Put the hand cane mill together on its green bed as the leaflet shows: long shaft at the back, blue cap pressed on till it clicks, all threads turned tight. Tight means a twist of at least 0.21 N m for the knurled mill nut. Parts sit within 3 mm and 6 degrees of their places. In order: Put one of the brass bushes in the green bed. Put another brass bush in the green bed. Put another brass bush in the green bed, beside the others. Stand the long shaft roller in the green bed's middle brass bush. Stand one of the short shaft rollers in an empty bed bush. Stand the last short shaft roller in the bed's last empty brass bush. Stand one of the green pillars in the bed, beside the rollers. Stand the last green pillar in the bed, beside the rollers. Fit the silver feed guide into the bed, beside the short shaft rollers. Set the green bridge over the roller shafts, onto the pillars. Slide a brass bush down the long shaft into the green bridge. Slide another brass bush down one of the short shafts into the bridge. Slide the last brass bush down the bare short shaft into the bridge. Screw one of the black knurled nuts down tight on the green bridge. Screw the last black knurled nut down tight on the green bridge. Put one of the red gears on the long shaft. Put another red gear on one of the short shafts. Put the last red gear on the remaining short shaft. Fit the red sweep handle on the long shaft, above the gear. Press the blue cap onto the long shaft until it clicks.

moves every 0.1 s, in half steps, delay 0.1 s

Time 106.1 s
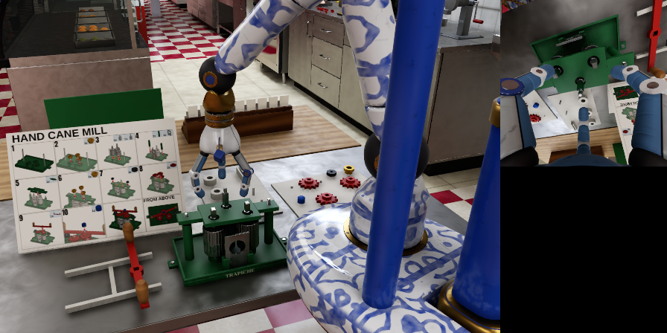C526 R485622474499600501411499546087t500447647i543525646m455526647e542507450

R584514552499506498500t500506500i490494500m510494500
R596526558500508500500t500507500i490494500m510494500
R599532560500510500500t500511500i495497500m511494500
R602534561501510497500t500512500i496498500m505497500
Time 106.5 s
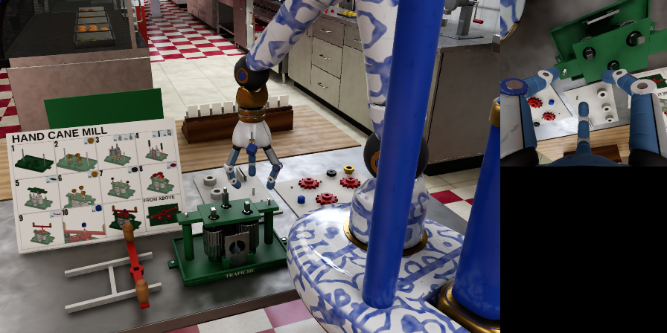C526 R503625485499600500414499551064t500454647i531518647m467519647e550505450

R603534563501508497500t500512500i497498500m505497500
R602534561502508499500t500503499i494496498m506496498
R602534561502508499500t500513496i479488492m521488492
R603534563502508499500t500501500i499500500m501499500
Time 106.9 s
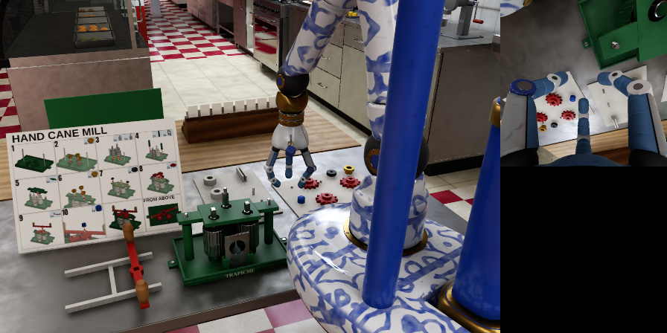C526 R526633499499600500417499556045t500466646i525514645m475514646e553506455

R603534563501510497500t500511498i491495497m509495497
R603534563501510497500t500497502i510506504m490506504
R602534564502508499500
R603534563502508499500
